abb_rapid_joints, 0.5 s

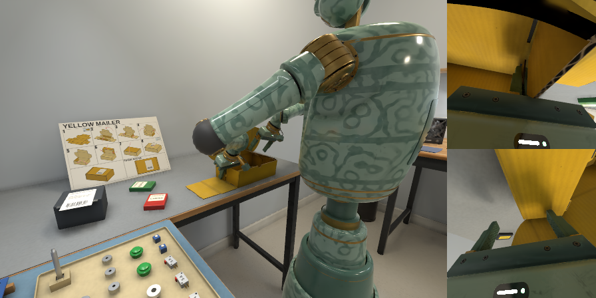R joints 68 41 -95 126 57 -95 138, 421 -124 104, 53 8 -84, 23 95 23, 97. L joints 55 36 -87 107 49 -79 90, 460 119 22, 48 -11 -87, 23 97 0, 2. Torso joints 417. Base. Camera -108 780 374, 62 -74 -25, -77 -64 -1
T_ROB_R: MoveAbsJ [67.9,40.8,-95.3,125.7,57.1,-94.7,137.8], vmax, fine, tool0;
T_ROB_R: g_MoveTo 97.0;
T_ROB_L: MoveAbsJ [54.7,36.5,-86.7,106.6,48.8,-78.6,89.6], vmax, fine, tool0;
T_ROB_L: g_MoveTo 2.2;
Set_torso [417.0];
Set_base [0.0,0.0,0.0];

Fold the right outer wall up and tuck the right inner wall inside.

T_ROB_R: MoveAbsJ [64.5,31.1,-97.4,115.4,56.3,-98.5,138.7], vmax, fine, tool0;
T_ROB_R: g_MoveTo 77.1;
T_ROB_L: MoveAbsJ [54.1,36.5,-86.9,106.4,46.7,-77.5,89.7], vmax, fine, tool0;
T_ROB_L: g_MoveTo 0.0;
Set_base [0.1,0.1,0.0];
